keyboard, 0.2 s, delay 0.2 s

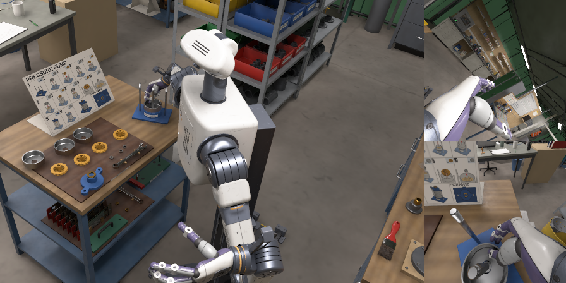R -200 1256 1825, -30 83 -48, -57 24 78, 15, tips 15 32 124, 23 61 125, 6 64 125, -10 40 61, -21 39 56. L -11 732 529, -90 -16 40, 41 -3 91, 96, tips 15 12 123, 21 -106 124, 4 -106 125, -13 -107 122, -28 -104 102. Base. Camera 1324, 7 63 77, 99 -11 0

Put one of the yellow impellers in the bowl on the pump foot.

R> r34 x2 ring 0 0 1
